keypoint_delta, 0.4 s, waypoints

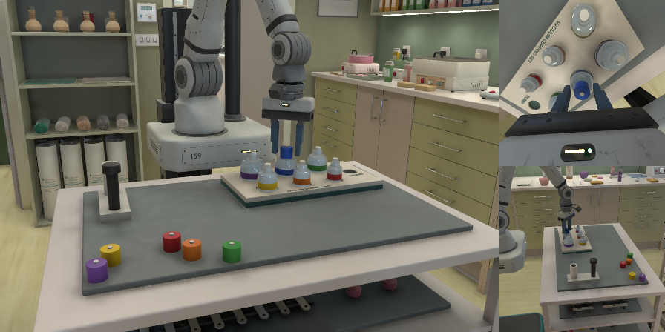R 88 259 1000, -1 100 1, -95 -1 31, 43. Base. Camera 351, 0 29 96, 100 -1 0

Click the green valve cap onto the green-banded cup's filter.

R498481494501499499501499500 B500500500
